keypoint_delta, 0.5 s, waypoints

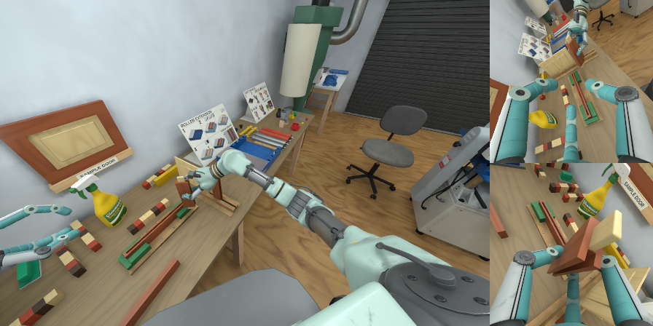R -231 504 424, -81 58 -11, -14 -1 99, 12, tips 0 -22 146, 5 8 143, -6 8 142. L -415 360 196, 49 47 73, 83 0 -56, 49, tips 0 33 147, 28 -16 147, -28 -17 147. Base. Head -21 40. Camera 710, 0 64 77, 100 -1 0

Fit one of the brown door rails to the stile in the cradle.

R503501502499499505500499496t500527486i479482481m518485485 L503499502504501497496501503t500501500i500500499m500500500 B525448624
